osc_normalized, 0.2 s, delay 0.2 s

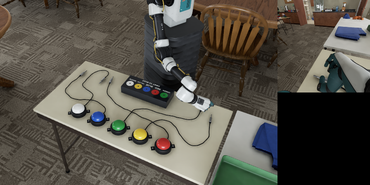R 522 -162 46, -32 50 -81, 84 54 0, 18, tips 17 24 106, 17 70 108, 6 44 75, -10 40 66, -22 39 60. Base. Camera 1368 -1168 1315, -62 39 -68, 53 85 0

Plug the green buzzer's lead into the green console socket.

[0.000, 0.002, -0.008, 0.000, 0.000, 0.000, 0.63, 0.000, 0.000, 0.000, 0.000, 0.000, 0.000, 0.000, 0.000, 0.000, 0.000, 0.000, 0.000, 0.000, 0.000, 0.000, 0.000, 0.000, 0.000]
